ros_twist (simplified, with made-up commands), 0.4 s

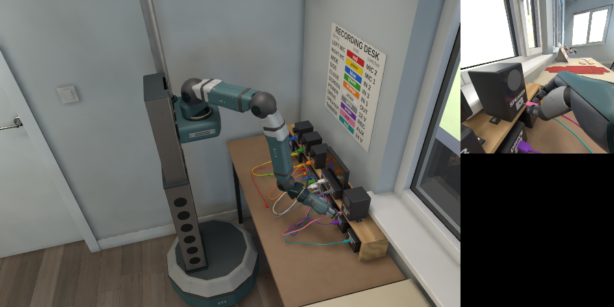R 522 -458 142, 77 -12 -63, 1 -98 19, 1, tips 17 36 124, 16 59 125, 7 45 63. Base. Camera -13 -1339 1219, 12 79 -60, 97 -21 -9

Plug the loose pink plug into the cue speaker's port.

twist: {linear: {x: 0.000, y: 0.000, z: -0.001}, angular: {x: 0.00, y: 0.00, z: 0.00}}
gripper: {position: 0.000}
thumb: {thumb_x: 0.000, thumb_y: 0.000, thumb_z: 0.000}
index: {index_x: 0.000, index_y: 0.000, index_z: 0.000}
middle: {middle_x: 0.000, middle_y: 0.000, middle_z: 0.000}
cmd_vel: {linear: {x: 0.000, y: 0.000}, angular: {z: 0.000}}
